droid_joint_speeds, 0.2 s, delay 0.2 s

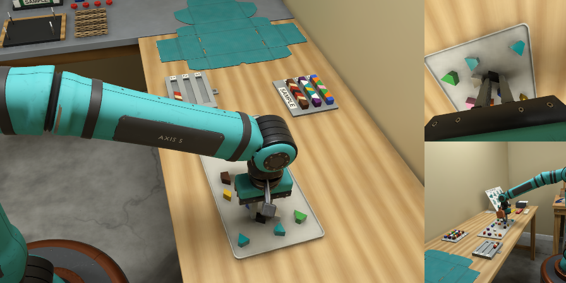R joints 27 1 113 0 66 -92, 581 -260 26, 0 0 -100, -91 41 0, 18. Camera 215 -580 758, 41 55 -73, 80 -60 0

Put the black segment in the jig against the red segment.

[-0.27, -0.06, -0.02, 0.01, 0.15, 0.27, 0.88]
